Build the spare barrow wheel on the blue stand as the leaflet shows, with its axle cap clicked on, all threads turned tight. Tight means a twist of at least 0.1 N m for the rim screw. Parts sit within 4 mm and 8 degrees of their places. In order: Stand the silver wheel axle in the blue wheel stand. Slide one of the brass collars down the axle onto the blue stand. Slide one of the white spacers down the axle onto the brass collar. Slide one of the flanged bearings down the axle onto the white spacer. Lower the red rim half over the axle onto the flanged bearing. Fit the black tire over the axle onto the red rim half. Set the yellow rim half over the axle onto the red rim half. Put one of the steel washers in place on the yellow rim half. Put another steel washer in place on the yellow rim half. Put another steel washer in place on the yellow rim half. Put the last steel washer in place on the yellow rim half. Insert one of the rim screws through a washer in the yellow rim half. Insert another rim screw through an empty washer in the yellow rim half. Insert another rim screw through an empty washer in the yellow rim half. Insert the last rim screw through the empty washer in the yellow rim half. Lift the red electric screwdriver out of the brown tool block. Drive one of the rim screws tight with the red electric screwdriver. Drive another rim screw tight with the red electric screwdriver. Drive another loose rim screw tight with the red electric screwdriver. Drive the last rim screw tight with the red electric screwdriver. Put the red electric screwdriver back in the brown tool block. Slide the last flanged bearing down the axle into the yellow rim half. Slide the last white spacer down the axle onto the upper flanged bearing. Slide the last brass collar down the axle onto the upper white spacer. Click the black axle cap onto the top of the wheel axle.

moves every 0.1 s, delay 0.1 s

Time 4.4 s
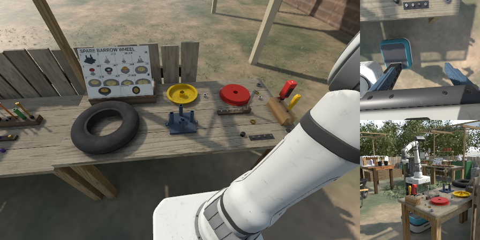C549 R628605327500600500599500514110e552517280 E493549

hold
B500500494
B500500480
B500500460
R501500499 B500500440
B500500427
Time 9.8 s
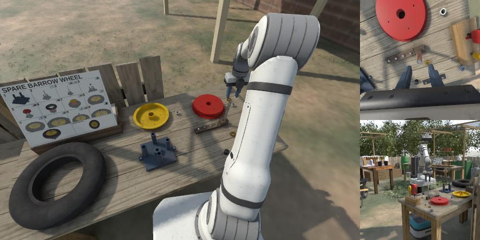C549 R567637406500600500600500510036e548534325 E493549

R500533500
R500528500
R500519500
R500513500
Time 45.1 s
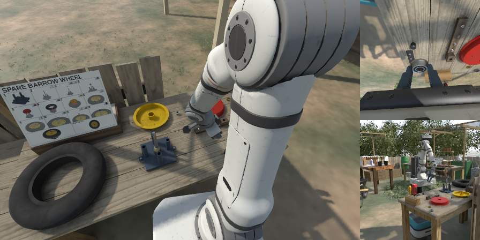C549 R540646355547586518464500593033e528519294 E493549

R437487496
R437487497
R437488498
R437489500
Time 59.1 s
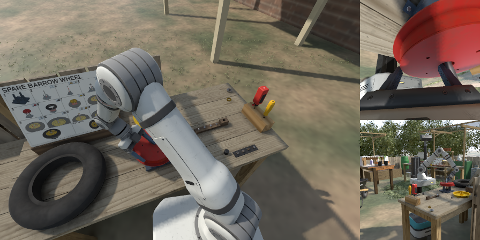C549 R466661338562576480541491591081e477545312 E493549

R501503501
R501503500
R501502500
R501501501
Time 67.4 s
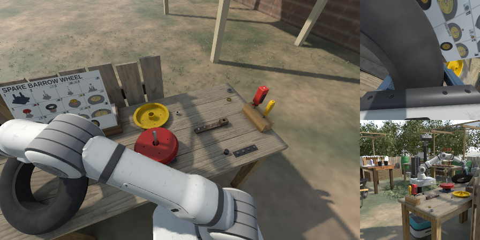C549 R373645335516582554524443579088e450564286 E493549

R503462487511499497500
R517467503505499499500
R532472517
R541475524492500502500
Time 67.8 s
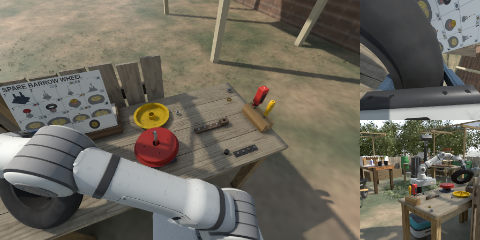C549 R376630331521567571519426564088e452559279 E493549

R543480523
R543485521
R544487520
R546487519495501501500
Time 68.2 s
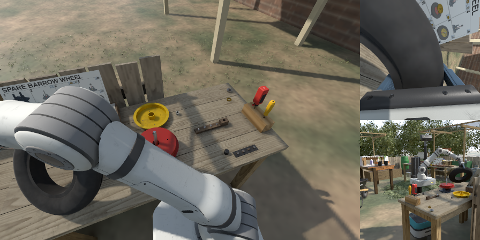C549 R393623342520569570519428566088e466544283 E493549

R547488517
R548489515
R548489513
R549489511
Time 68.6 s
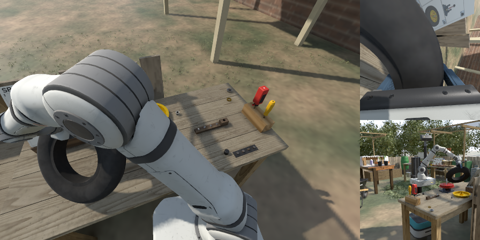C549 R413619351520569570519428566088e480533285 E493549

R549489510
R549490508
R550491506
R551491503
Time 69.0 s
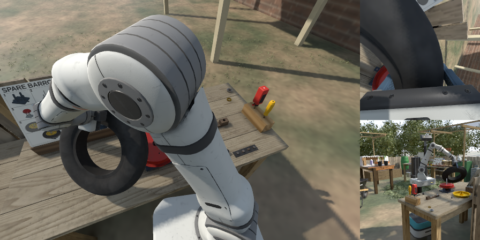C549 R434615357520569570519428566088e496524285 E493549

R551491502495501501500
R549491500
R547492499
R541495498
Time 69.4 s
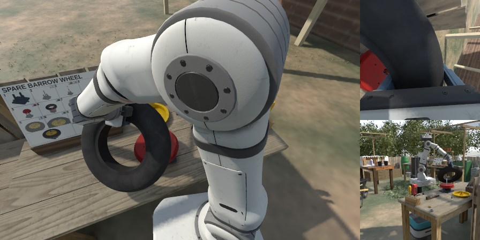C549 R456613360519569570519428567088e512518281 E493549

R534497497496501501500
R523499496
R515499496
hold
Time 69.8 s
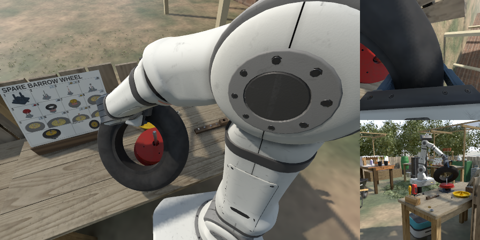C549 R471612360520568570519427566088e522516276 E493549

hold
R500498498
R501498497494500502500
hold
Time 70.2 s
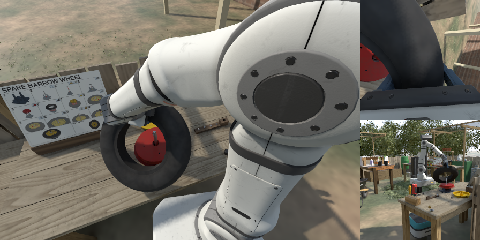C549 R473612360520569570519427566088e523516276 E493549

R500497497494500502500
hold
hold
hold
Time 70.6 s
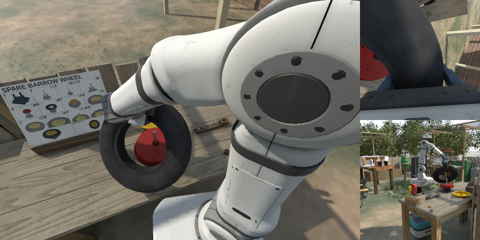C549 R473612360519571568519429568088e524516275 E493549

hold
R501499497494500501500
R501499496
hold
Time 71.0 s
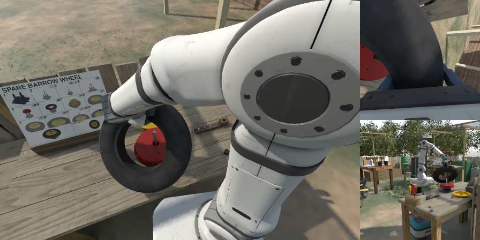C549 R473612360519571568519429568088e524516276 E493549

R500497497496501502500
hold
hold
R502503500494500501500
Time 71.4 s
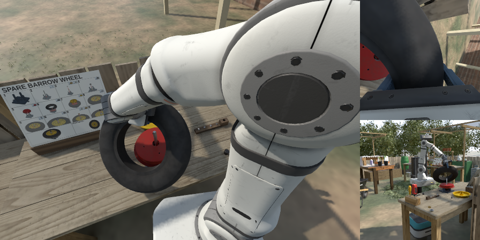C549 R473612359519571568520429568088e524516275 E493549

R503508504493499502500
R503512509493499502500
R504514511492500502500
R504515511492500501500
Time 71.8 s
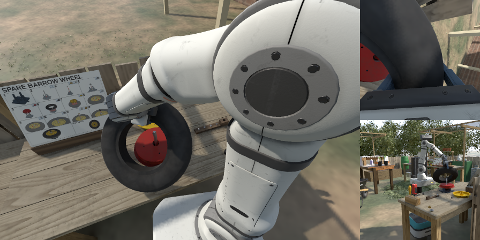C549 R474616362518572567520431570088e522516278 E493549

R505515510492500501500
R505514509491500502500
R504514508490500502500
R504512509491500502500
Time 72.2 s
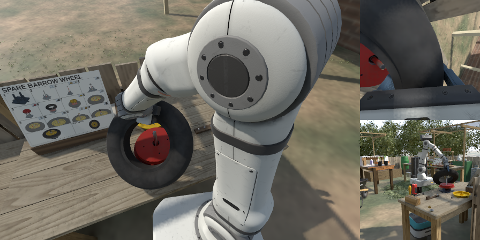C549 R476624368517576563520435573088e518518283 E493549

R503512508491501503500
R504513506489501503500
R504513507489500503500
R504514509489500503500
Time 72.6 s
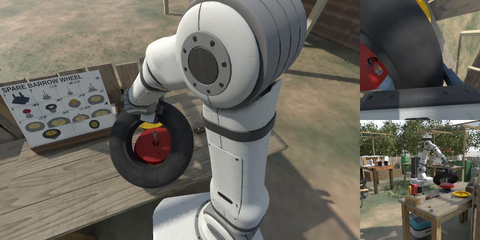C549 R477631373516581557521441578088e515519289 E493549

R504517509486500503500
R505519510484501504500
R505520512485501505500
R504521511485501505500
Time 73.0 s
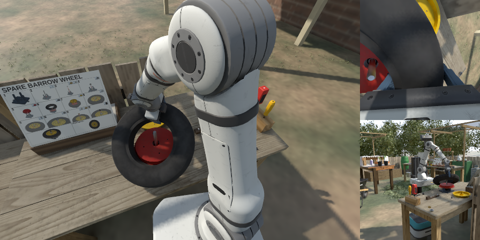C549 R478639378513588545523453585088e512522298 E493549

R504521509484500504500
R503520506485500504500
R503519505486500504500
R503517503486501504500
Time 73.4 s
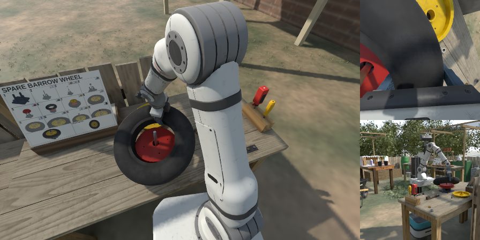C549 R480649384508595530525468592088e510527309 E493549

R503514502486501503500
R502511501488500503500
R501508500490500502500
R502507499490500502500
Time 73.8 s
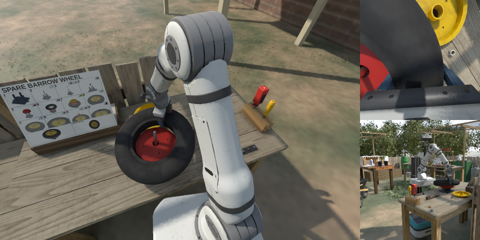C549 R480657386504598519526480595088e508532317 E493549

R502507499490500501500
R501507499490500502500
R501505498490500502500
R501500498492500502500
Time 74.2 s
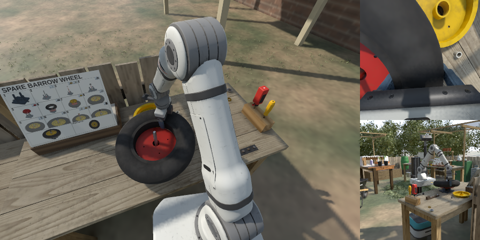C549 R481662387503599512526488596088e507535322 E493549

hold
hold
hold
hold
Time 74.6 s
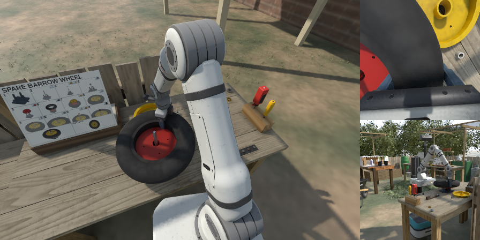C549 R481663387502599510526489596088e507536324 E493549

hold
R501496497493500501500
R501495496
hold
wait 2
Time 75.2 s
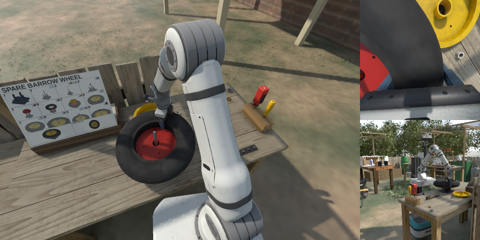C549 R481663387503599510526489596088e507536323 E493549

hold
R501499497499500500522
hold
R501501497
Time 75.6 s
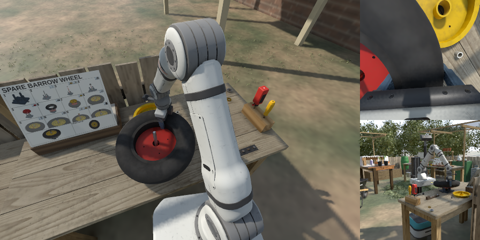C549 R481663387503599512526488596089e507536323 E493549

hold
hold
hold
R500495500
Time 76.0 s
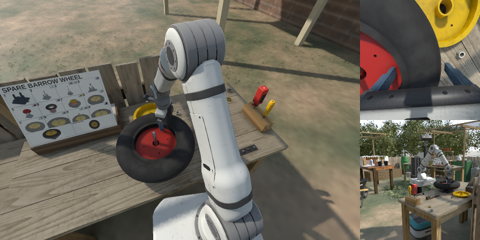C549 R481663387503600510526490596110e507536324 E493549

R500487500
R500478499
R500471498
R499467495499500500500
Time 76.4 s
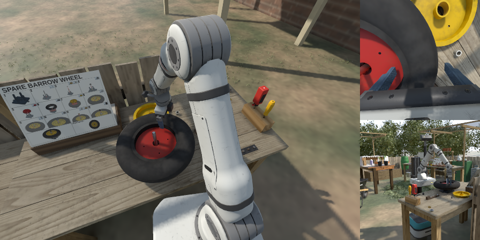C549 R481656387503600509526490596110e509534321 E493549

R497466490497500501500
R495465484495500501500
R495465480494500501500
R495470481495500501500
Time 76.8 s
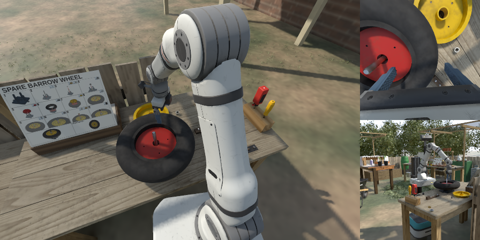C549 R479641382501600504526495596110e512528312 E493549

R496479486496500501500
R498488492
hold
R500499499
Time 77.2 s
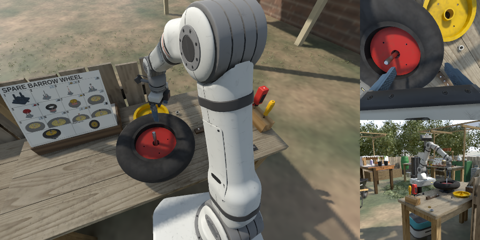C549 R478633376500600500526500597110e514525306 E493549

hold
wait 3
R499500502
R499500503
hold
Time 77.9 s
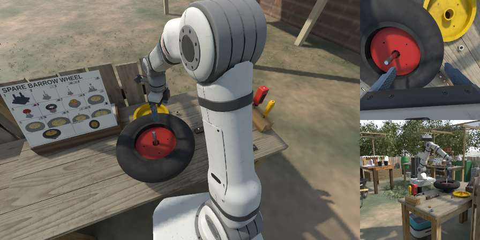C549 R478633377500600500526500597110e514525306 E493549

hold
R497494506500501500460
R492491515499502498460
R484498529498503496460
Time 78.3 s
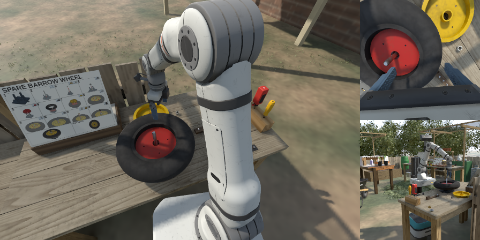C549 R477632379501600500527500596110e514525307 E493549

R477509541498505494500
R473518548498506494464
R472524550498506494500
R472528549498505493500
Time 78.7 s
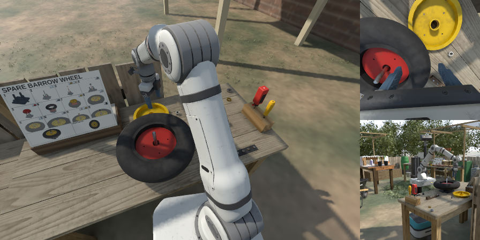C549 R467637397509599495534501594077e504536322 E493549

R472532547499505493500
R477541538499504495500
R485550527499503497500
R493554515
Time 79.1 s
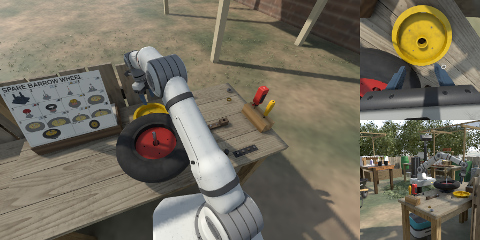C549 R456653415518598491540501591064e491562341 E493549

R497552505
R500538500
R500524500
R500511500
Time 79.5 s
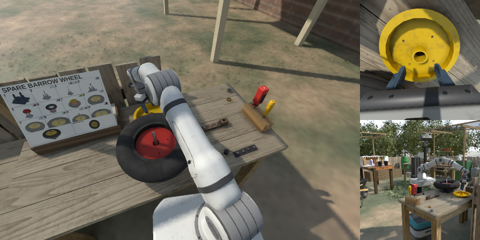C549 R455672417518598491541500591064e487576348 E493549

hold
hold
hold
R500510500
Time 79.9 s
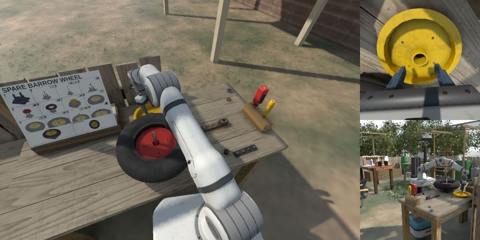C549 R454674417518598492541500591064e487578349 E493549

R500521500
R500527501500500499500
R500527501
R500521500
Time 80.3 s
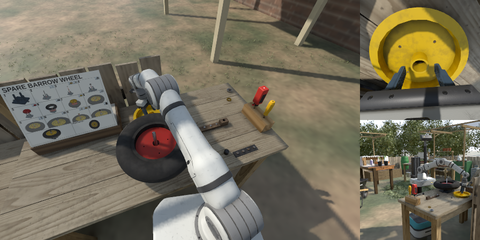C549 R455683417519598491541500591064e486582350 E493549

R500513500
R500506500
hold
hold
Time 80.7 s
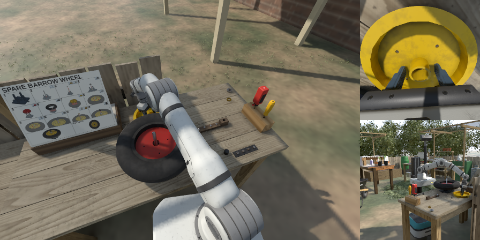C549 R455688417519598491541500591064e485586351 E493549

R500499500500500500468
hold
hold
hold
hold
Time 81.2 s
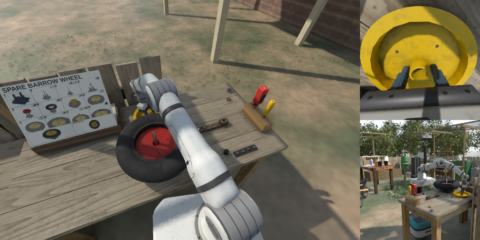C549 R455688417519598491541500591045e485586351 E493549

hold
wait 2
R501495500
R502492503
R505491512
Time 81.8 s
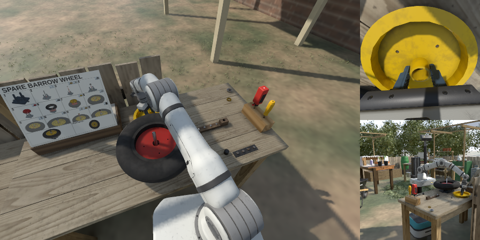C549 R455688417519598491541500591043e485586351 E493549

R508494522
R511495528
R511493527
R507481518
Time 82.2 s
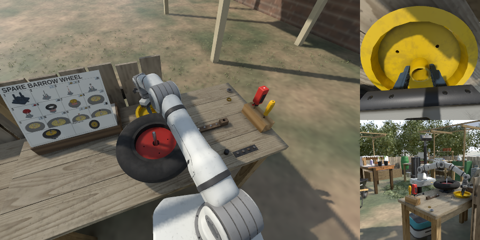C549 R458686425519598491541500591043e488593354 E493549

R503466509
R501451502
R501444499
R500441499
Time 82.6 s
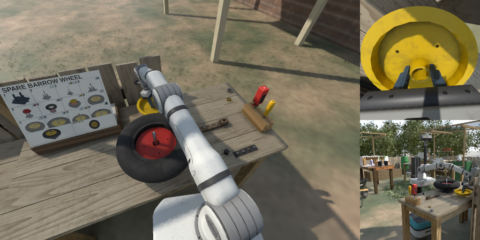C549 R460673431519598491541500591043e490592355 E493549

R500440499
R500441497
R501442493500501500500
R503449481
